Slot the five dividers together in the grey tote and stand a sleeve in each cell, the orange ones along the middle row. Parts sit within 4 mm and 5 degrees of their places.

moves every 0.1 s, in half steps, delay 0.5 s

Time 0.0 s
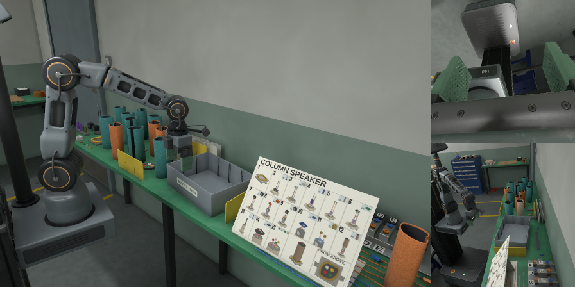C521 R474614477500600500559500419094e396535463

hold
R500494500
R500482500e500482500
R500466500e500464500
R500454500e500456500
R500448500e497458501
R500452500e497460501
R500462500e500460500
R500464500e502460501
R500466500e502460501
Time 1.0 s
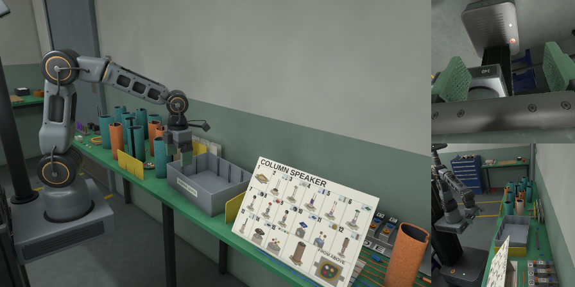C521 R474609477500600500559500419094e395531463

R500476500e504464501
hold
hold
hold
hold
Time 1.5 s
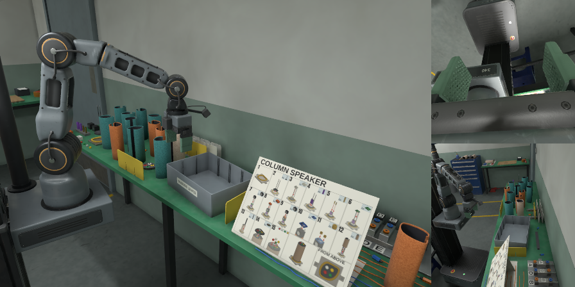C521 R474597477500600500559500419094e395520463

hold
B500500501
B501500505
B502500511
B502500518
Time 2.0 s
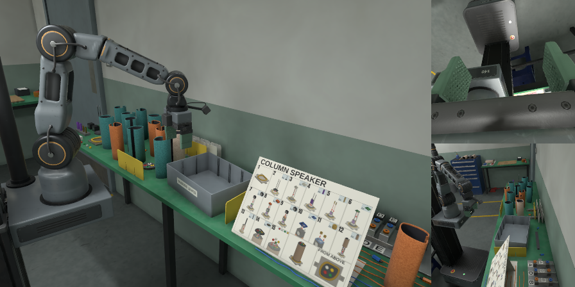C521 R474595477500600500559500419094e396515463

B503500524
R499500502 B504500530
B505500536
B505500542
B506500547
B507500551
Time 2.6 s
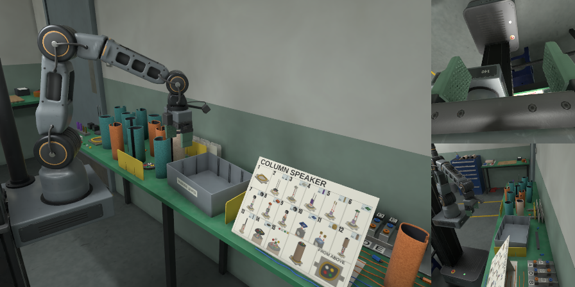C521 R474595481500600500561500421094e396515464

B508500556
B509500562
B509501566
B509501569
B510501572
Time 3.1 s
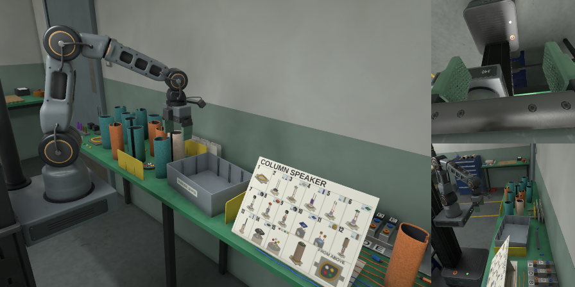C521 R470595497500600500572500430094e396515469

R498500501 B510501576
B511501579
B511501580
B511501582
B511501583
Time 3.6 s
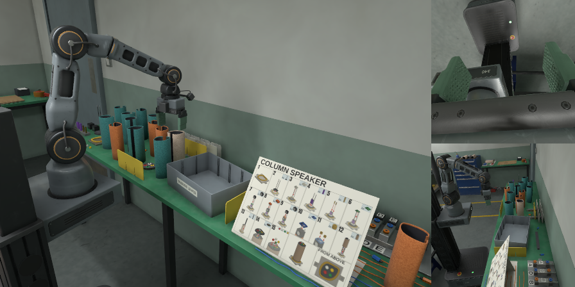C521 R460595523500600500586500450094e394515478

B512501585
B512501584
B511501584
B511501583
B511501582
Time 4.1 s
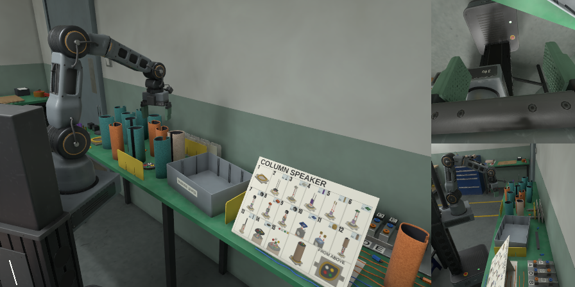C521 R439595551500600500597500477094e390515488

B511501581
B510501578
B510501575
B510501572
B510501569
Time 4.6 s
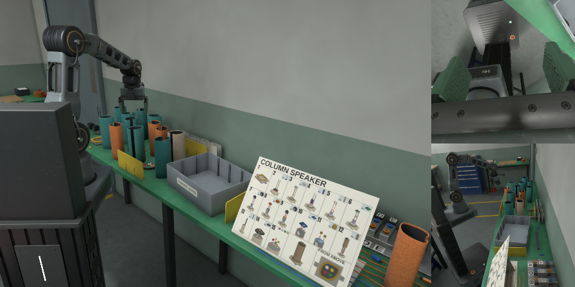C521 R408595572500600500600500510094e381515497

B509501564
B508501560
B507501555
B507501551
R502500501 B506501545
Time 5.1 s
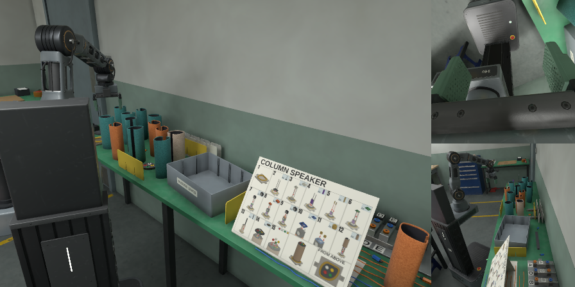C521 R375595583500600500592500539094e372515503

B505501540
B505501535
B504501529
B503501523
B502501517
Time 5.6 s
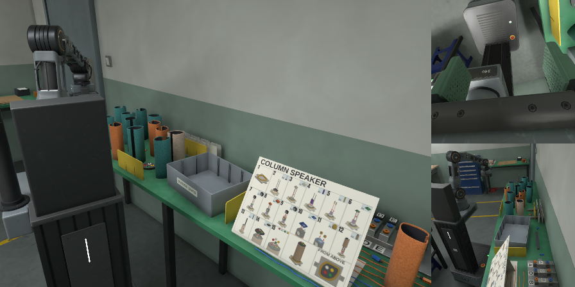C521 R349595583500600500581500558094e363515505

R503498500 B501501511
hold
B502501497
B505501487
B509500475
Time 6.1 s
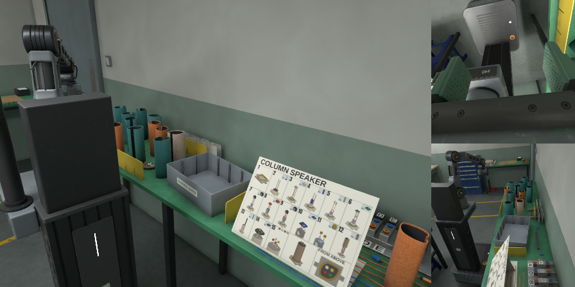C521 R334595581500600500573500568094e359515505

B513500464
B516500455
B519500446
R502500501 B522499437
B525499430
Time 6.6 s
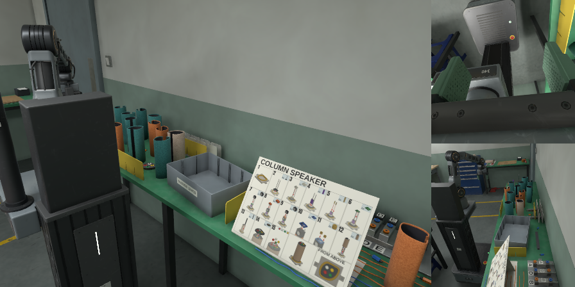C521 R333594582500600500573500569094e357515506

B528498423
B529498418
R502502501 B530497415
B531497414
B531497415
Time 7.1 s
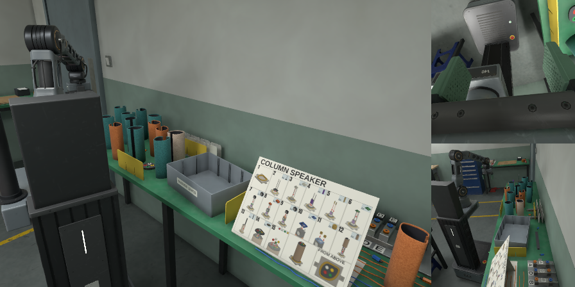C521 R344594594500600500583500556094e356515515

B531497416
B531497418
B530497422
B528497427
B525497434
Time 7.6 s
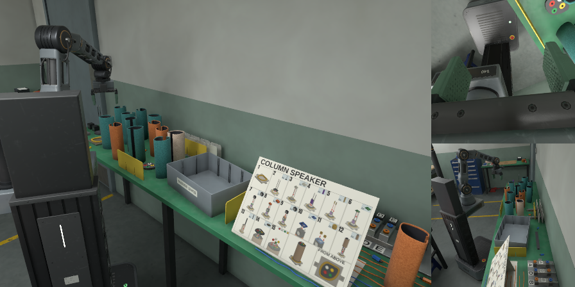C521 R368595611500600500595500530094e357515532

B522498443
B520498451
R498498500 B517498459
B513498467
B509499478
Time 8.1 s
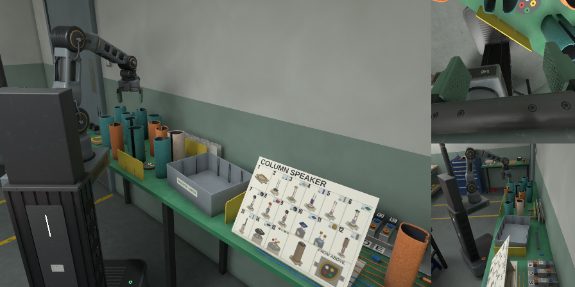C521 R397595620500600500600500501094e363515547

B506499488
R498500500
hold
hold
hold
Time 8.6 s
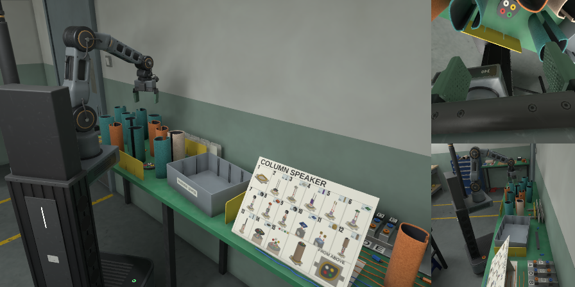C521 R415595621500600500598501483094e368515556

hold
R516512509 B500500500
R539526520500496500500
R567546536502480500500
R588560546502464498500
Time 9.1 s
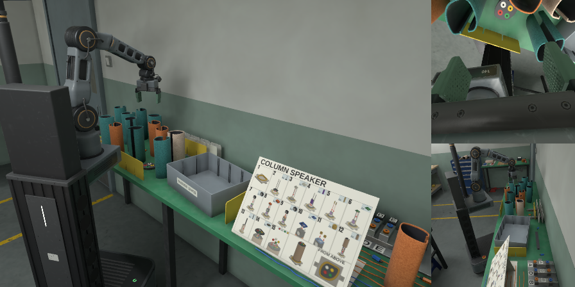C521 R417594621500600500598500481094e369515557

R597568552503450495500
R600570556503440495500
R600570556503436493500
R600572556505436493500
R600574554503436493500
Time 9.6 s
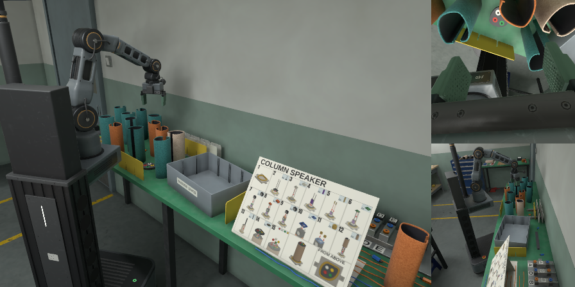C521 R425600626500600501599501487094e376518564

R596576553502438491500
R587576551503450493500
R575574545501466496460
R554564531501482496460
R530550516502494498460
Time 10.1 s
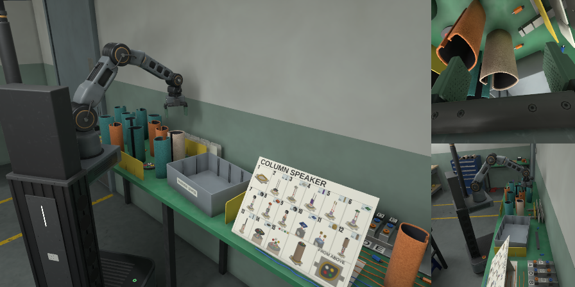C521 R452619641503600504591496541094e397534583

R512526508502498498500
hold
R500500500500500500460
R500500498500500500460
R500500500500500500468
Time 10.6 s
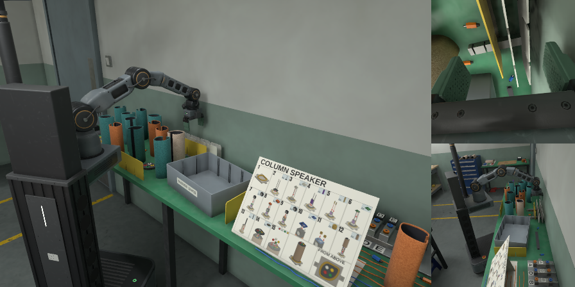C521 R473640653505600506568493573094e413560595

hold
hold
hold
hold
hold
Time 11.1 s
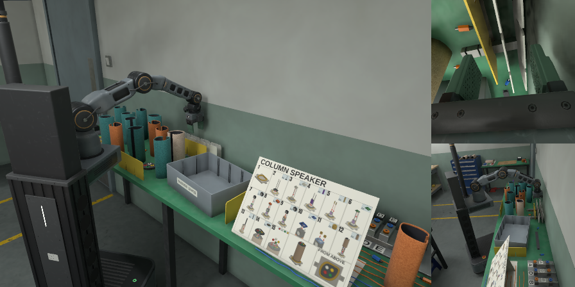C521 R475643653505600507568491573059e414563596

hold
hold
hold
R495512507500500500490
R489524515
R486534519497500503500
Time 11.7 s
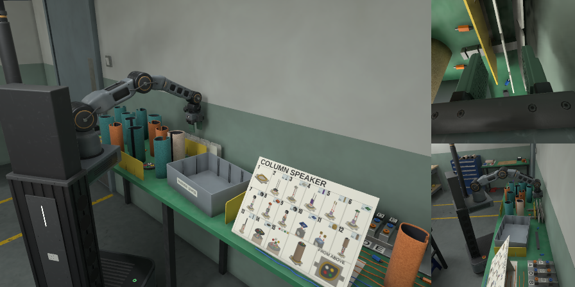C521 R475643654505600507568492573041e414564596

R484536520495500505500
R483540518493500508500
R485542516492500508500
R492548508
R497554503
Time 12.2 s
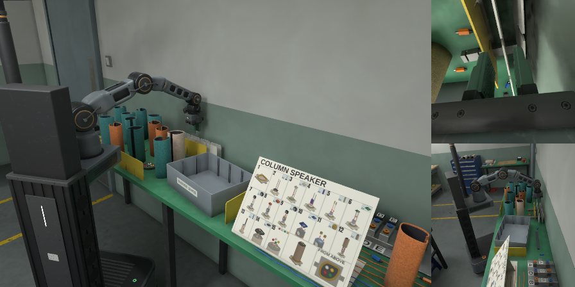C521 R474646655505600506568492573026e414565597

R500550500500500500500
R500542502498500500474
R500526502500500500500
R500510500
hold
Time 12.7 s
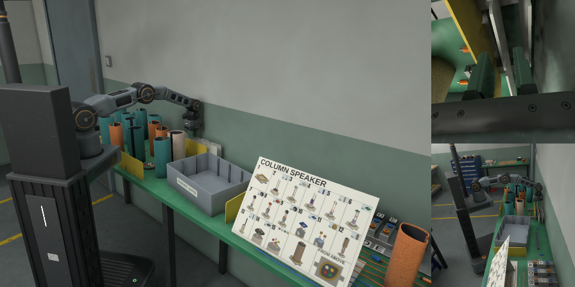C521 R470657659500600500568500573026e415579601

hold
hold
hold
hold
hold
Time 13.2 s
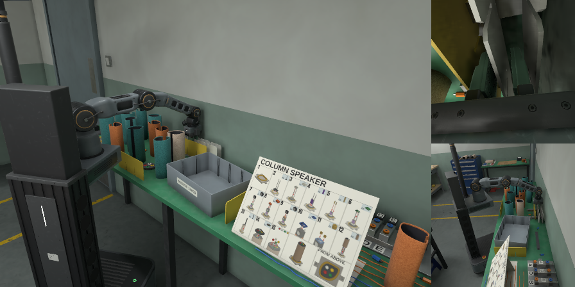C521 R470666659499600500568500573016e415586602

R500484500
R500462500
R502430498
R503406493
R508402480
R515414464498502500500
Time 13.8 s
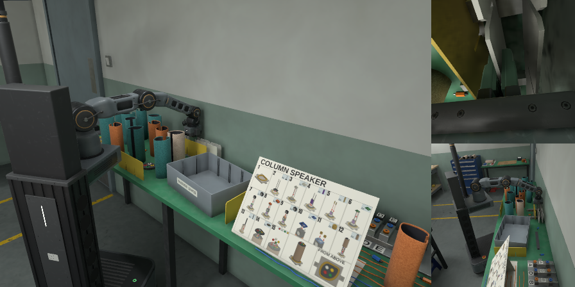C521 R470666659499600500568500573002e415586602

R525432447498504500500
R531450434500504500500
R537468416500506500500
R542482403500506500500
R546492392500506500500
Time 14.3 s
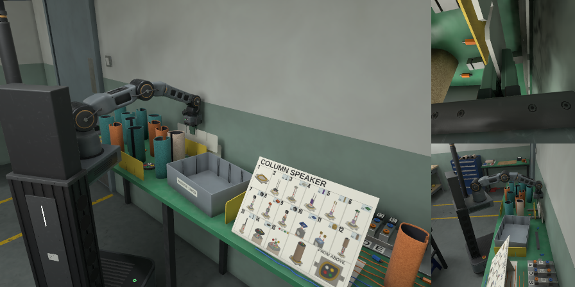C521 R471647657500600501568500573002e414571599

R547498385500506500500
R544500382498506500500
R543500380498508500500
R539500379500508500500
R537500377500506500500
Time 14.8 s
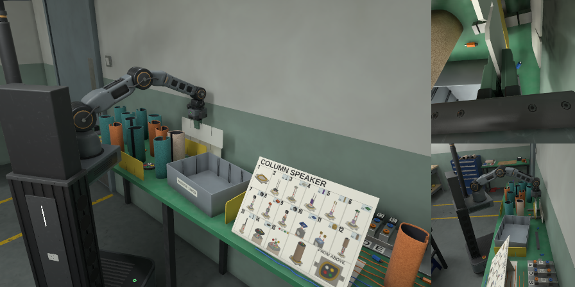C521 R480635637500600500571500570002e417557588

R534502376
R532502376
R528502377
R523502382
R517504410
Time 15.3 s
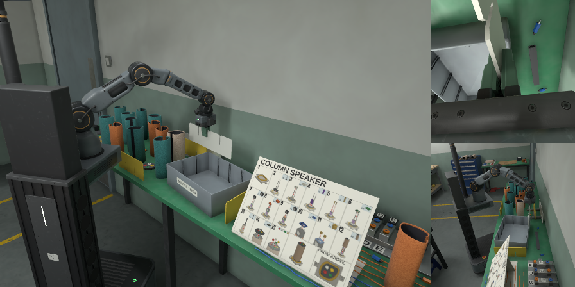C521 R492635605499600501576500565002e421550572

R512506442
R507504474
hold
hold
R498500502500502500500
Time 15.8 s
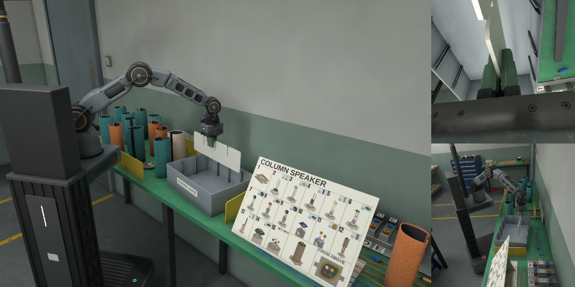C521 R501635571499600501577500564002e425549557

hold
hold
R502506502497500497500
R505514503495500495500
R503516503495500497500
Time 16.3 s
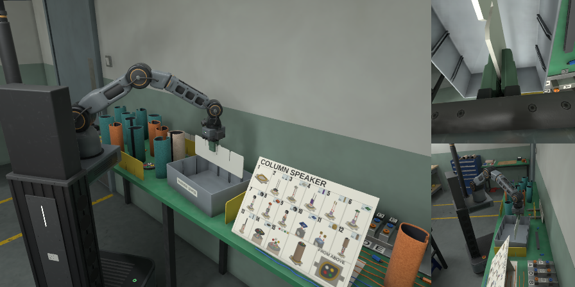C521 R502636563499600500577500564002e426550553

R500514500
R497514503
R495514505
R497514505
R498516502
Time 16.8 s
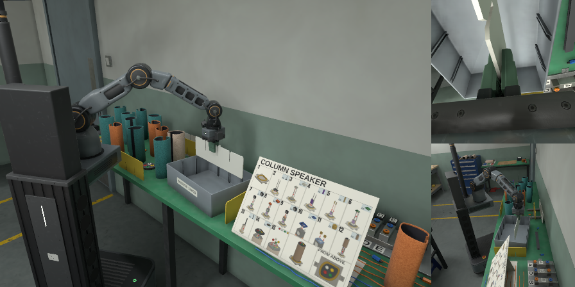C521 R503638563501600499577500564002e426550554

R500522500505500503500
R503530497507500505500
R502548498
R502562500
R500568500
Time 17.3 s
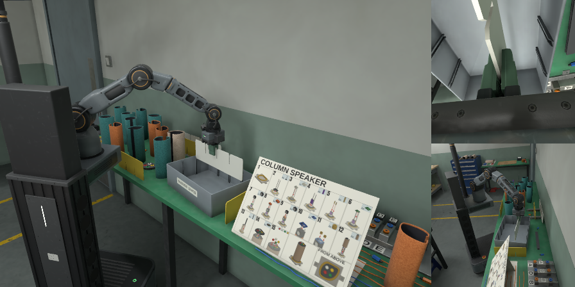C521 R502642564502600497577500564002e427551555

R500564500
R500550500
R502536502
R502522502
R500514502500500500517
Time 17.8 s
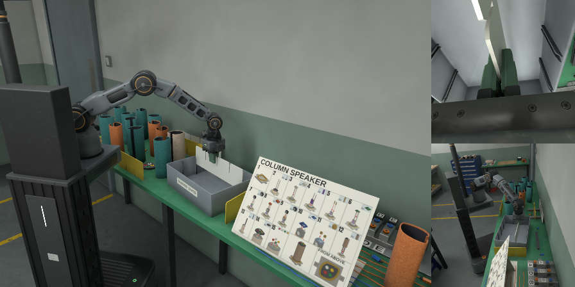C521 R503653563500600500577500564002e431558554

hold
hold
hold
hold
R500500498
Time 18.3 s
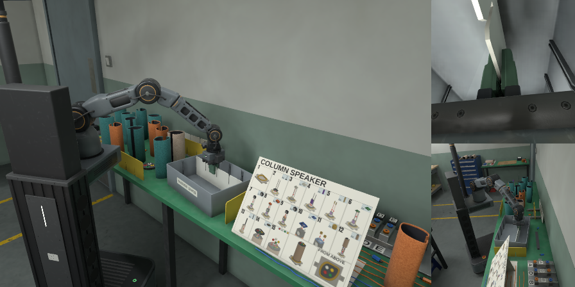C521 R502666563500600500577500564002e434566555

R500500498
hold
hold
R500480500
R500458500500500500507
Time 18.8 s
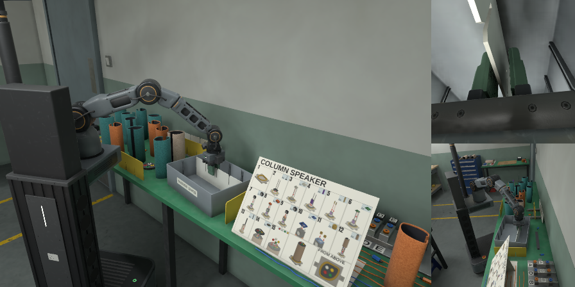C521 R503666564500600501577500564019e434566555

R499440504
R494436511
R489442535502498498500
R481454564503498497500
R473466592507498494500
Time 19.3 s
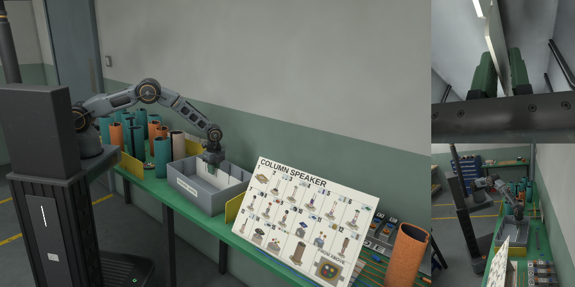C521 R503663563500600500577500564019e434565555

R467474612510496492500
R465480618512494489500
R465486620512494487500
R467490620513494487500
R467492620513494487500
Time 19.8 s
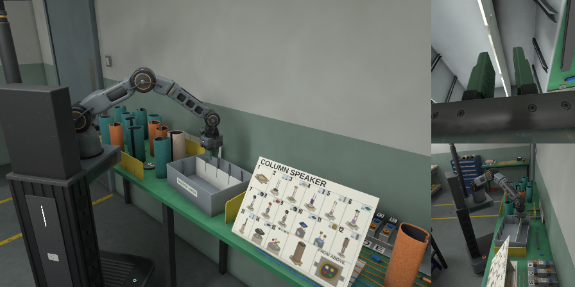C521 R500649574502600502577497564026e429555558

R466492618512494487500
R465492620512494487500
R465494620513494487500
R465494620513494487500
R466492616510494490500
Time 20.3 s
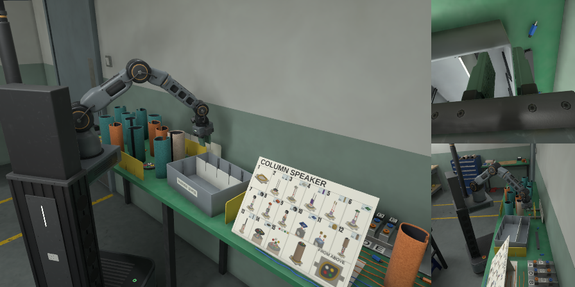C521 R490644606513598514572481567026e420547570

R469492609507496492500
R475494583
R485498552
R493498524502500500500
hold
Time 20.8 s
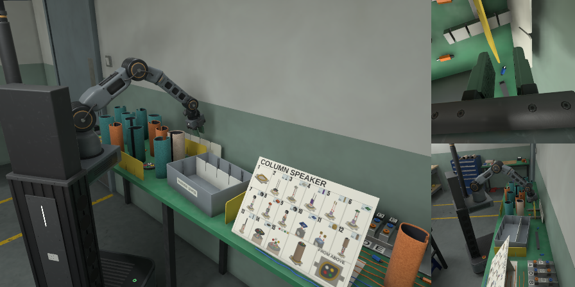C521 R480642640524594525565465568026e413547583

hold
hold
R502500500
hold
R499506504
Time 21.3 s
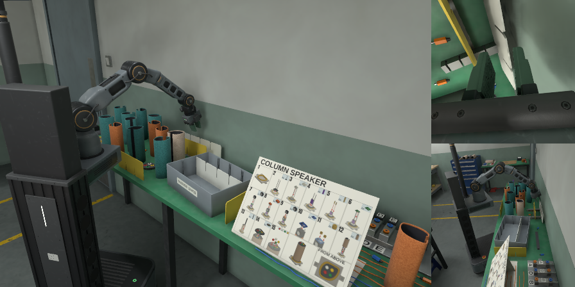C521 R475641656526593528563462568026e410551592

R499520513
R495538526
R494554536
R496556538
R502550526
R507540515
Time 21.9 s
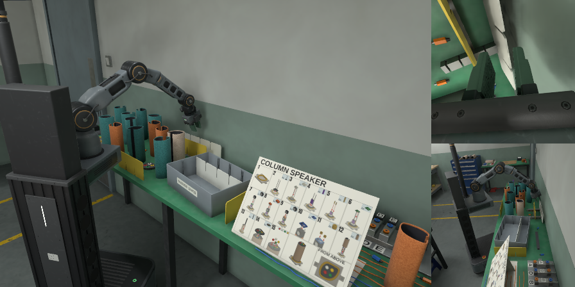C521 R475642656526593528563462568026e410552592

R509536512
R509534512
R508530510
R505520505
R502508502
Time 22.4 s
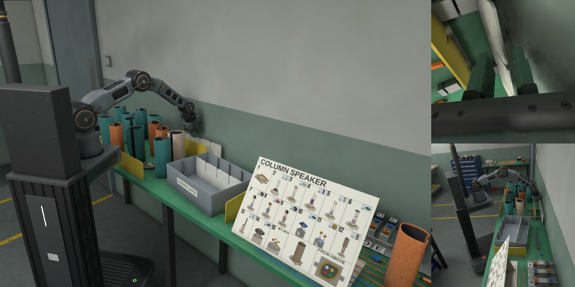C521 R475655664525593528563462568026e412563598

hold
hold
R500500500502500500474
hold
hold
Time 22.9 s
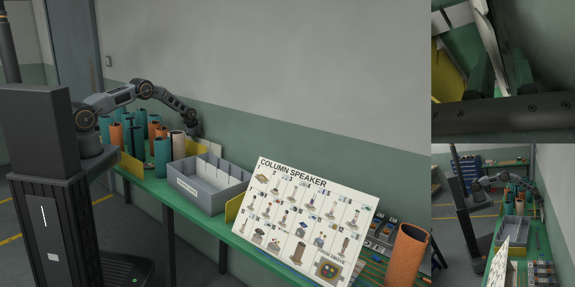C521 R477663667525593528563462568026e414573600

hold
hold
hold
R506500507502500498500
hold
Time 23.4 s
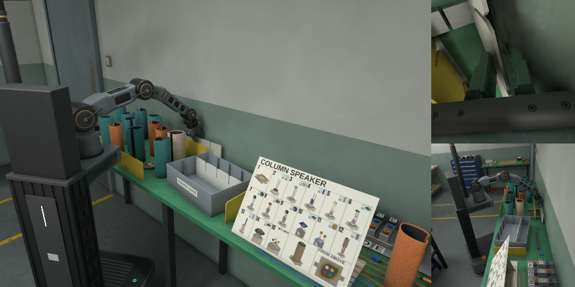C521 R477663667526592529563462568018e414573600

R505500505
hold
hold
R505494505502500498500
R503488503498500500500
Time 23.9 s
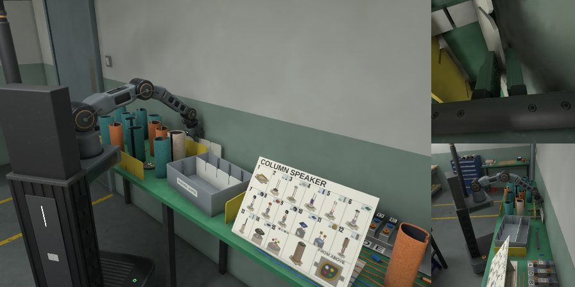C521 R476663666524593527563464568011e414573600

R502482502497500503500
R500478498495500505500
R500474500497500503500
R503468503500500500500
R502464502498500500500
R500458500497500503500
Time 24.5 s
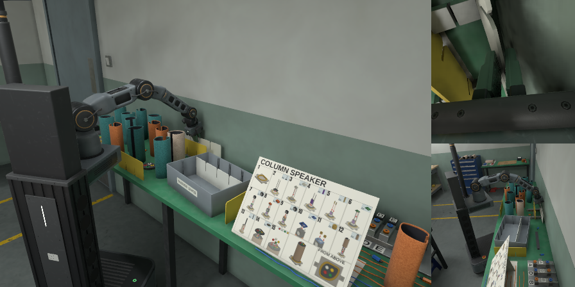C521 R476662666522595524564468569009e414573600

R492458492490500508500
R486450485485500514500
R491448488
R500448490497500503500
R510440479
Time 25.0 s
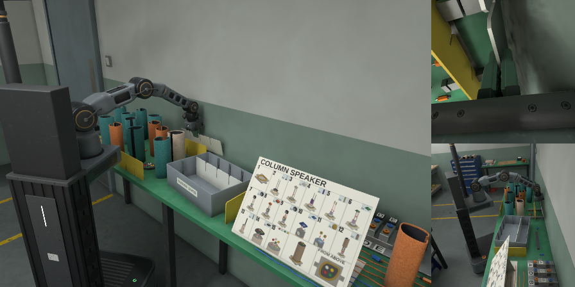C521 R475655665516597518566476571002e414571600

R517434464
R526440441
R534450423498502502500
R540466409
R541480399497504503500
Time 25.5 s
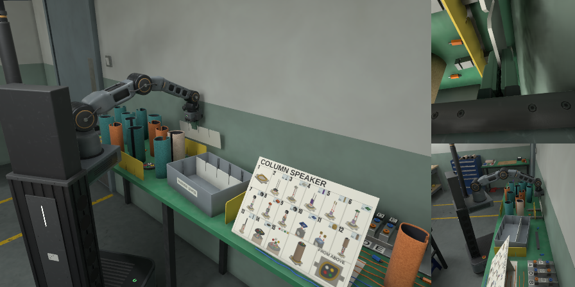C521 R474641662509599511567486573002e413566599

R541492387497506503500
R537500381497506503500
R532504383495504505500
R526506384495504505500
R519508381495506503500
